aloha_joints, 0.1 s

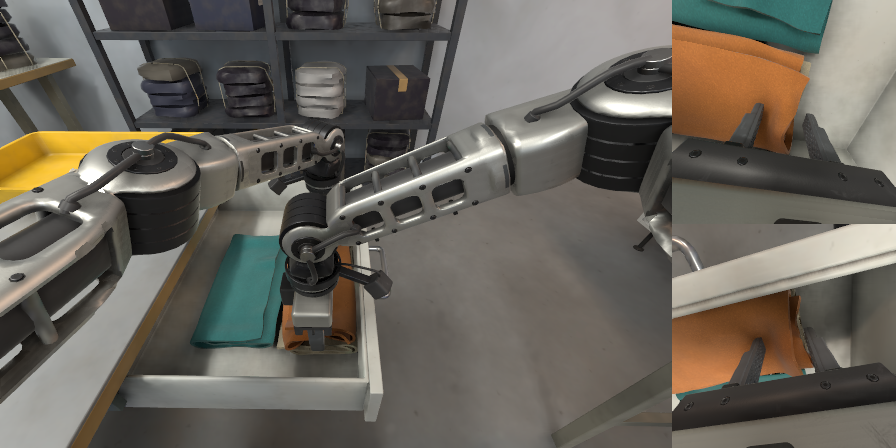R joints 101 5 -116 99 -85 64 2, 371 27 658, 3 -1 -100, -100 2 -3, 52. L joints 87 -6 -109 31 -76 78 -55, 586 25 660, 1 0 -100, 100 -2 1, 52. Torso joints 192. Base. Head 0 40. Camera 125 0 1075, 76 0 -65, 0 -100 0
[1.517, -0.104, -1.900, 0.533, -1.323, 1.358, -0.967, 0.47, 1.755, 0.089, -2.028, 1.729, -1.475, 1.120, 0.030, 0.47, 0.192, 0.000, 0.000, 0.000, -0.001, 0.702]

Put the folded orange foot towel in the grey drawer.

[1.528, -0.097, -1.914, 0.555, -1.355, 1.294, -0.943, 0.47, 1.777, 0.084, -2.032, 1.783, -1.476, 1.109, 0.082, 0.47, 0.192, 0.000, 0.000, 0.000, -0.001, 0.699]
